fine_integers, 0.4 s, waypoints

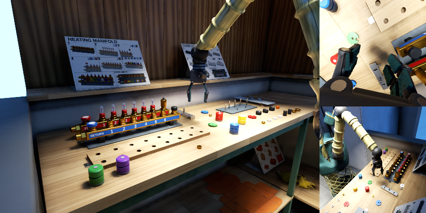R 416 -683 1020, 0 1 -100, 99 -15 0, 68. Base. Camera 555 281 1218, 6 -97 -25, -100 -6 0
41595,-68314,101981,-23794,-20426,-66,6771,0,0,0

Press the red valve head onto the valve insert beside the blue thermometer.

33329,-72070,100334,-27794,-14671,73,6770,8,0,3
